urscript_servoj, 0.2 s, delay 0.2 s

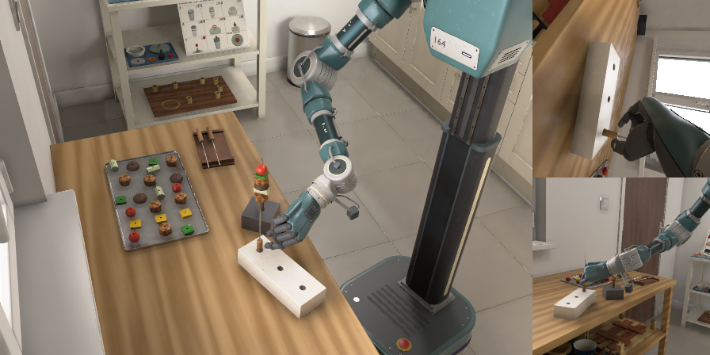R joints 34 25 -80 89 -27 -62 29, 561 -38 846, 59 -54 -60, 69 72 4, 13, tips 14 28 125, 15 67 126, 7 44 65, -10 41 59, -21 40 53. Torso joints 829. Base. Camera 1154 731 1820, -46 -62 -63, -81 59 2
servoj([0.5996, 0.4281, -1.3932, 1.5452, -0.4782, -1.0817, 0.5092])
rq_move(221)
set_thumb([0.014, 0.028, 0.125])
set_index([0.015, 0.067, 0.126])
set_middle([0.007, 0.044, 0.065])
set_ring([-0.010, 0.041, 0.059])
set_little([-0.021, 0.040, 0.053])
set_torso([0.829])
set_base([0.000, 0.000, 0.0000])

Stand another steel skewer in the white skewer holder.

servoj([0.6549, 0.5959, -1.4210, 1.7981, -0.2309, -1.0283, 0.3529])
rq_move(215)
set_thumb([0.015, 0.026, 0.125])
set_middle([0.007, 0.044, 0.071])
set_ring([-0.010, 0.040, 0.064])
set_little([-0.021, 0.039, 0.059])
set_torso([0.830])
set_base([0.000, 0.000, -0.0002])
